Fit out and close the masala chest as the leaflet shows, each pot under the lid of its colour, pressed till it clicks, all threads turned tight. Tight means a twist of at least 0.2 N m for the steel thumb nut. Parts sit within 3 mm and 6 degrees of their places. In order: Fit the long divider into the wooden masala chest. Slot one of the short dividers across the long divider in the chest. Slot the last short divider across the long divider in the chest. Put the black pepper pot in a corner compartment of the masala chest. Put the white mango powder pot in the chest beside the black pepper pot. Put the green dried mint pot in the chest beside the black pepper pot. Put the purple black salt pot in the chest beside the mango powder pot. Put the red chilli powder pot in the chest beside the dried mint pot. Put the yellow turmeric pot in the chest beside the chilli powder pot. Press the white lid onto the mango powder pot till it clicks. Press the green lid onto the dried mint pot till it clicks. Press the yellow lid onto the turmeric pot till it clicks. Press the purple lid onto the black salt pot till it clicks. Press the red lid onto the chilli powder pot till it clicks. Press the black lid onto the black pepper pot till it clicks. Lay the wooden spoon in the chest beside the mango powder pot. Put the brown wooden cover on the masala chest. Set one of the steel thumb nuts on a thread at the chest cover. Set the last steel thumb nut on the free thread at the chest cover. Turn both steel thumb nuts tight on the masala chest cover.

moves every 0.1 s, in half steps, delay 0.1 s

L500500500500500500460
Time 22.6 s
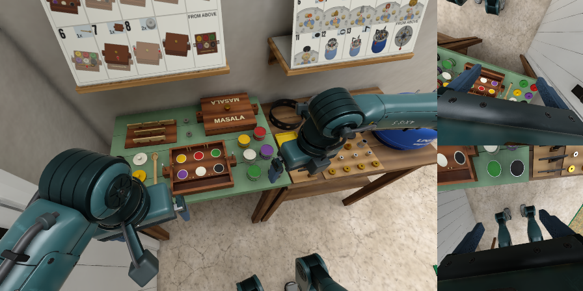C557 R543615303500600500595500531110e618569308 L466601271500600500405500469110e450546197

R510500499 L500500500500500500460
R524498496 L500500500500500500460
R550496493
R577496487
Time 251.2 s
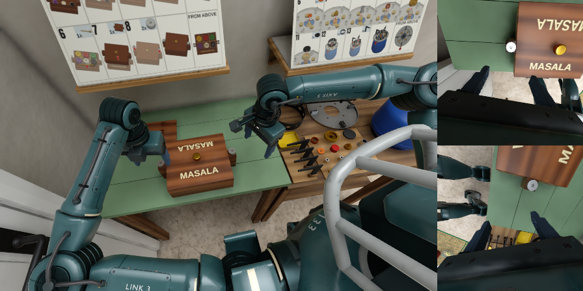C557 R526631334500600500440500580080e601571330 L446630320500600500600500500080e431601252

hold
hold
hold
hold
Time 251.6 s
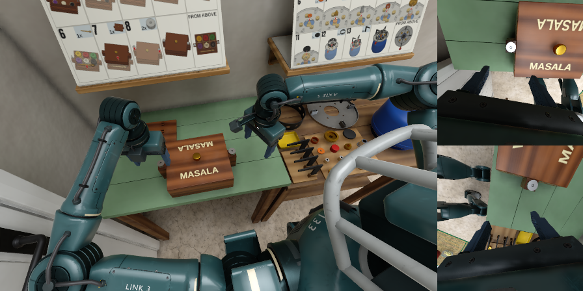C557 R526631334500600500440500580080e601571330 L446630320500600500600500500080e431601252

hold
hold
hold
hold
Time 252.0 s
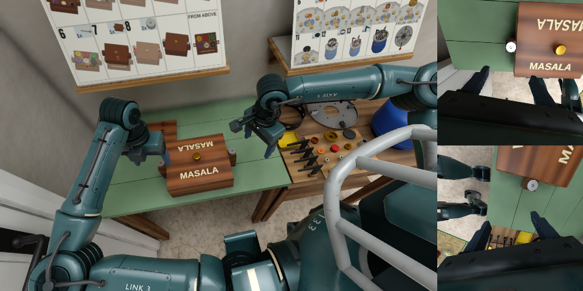C557 R526631334500600500440500580080e601571330 L446630320500600500600500500080e431601252

done
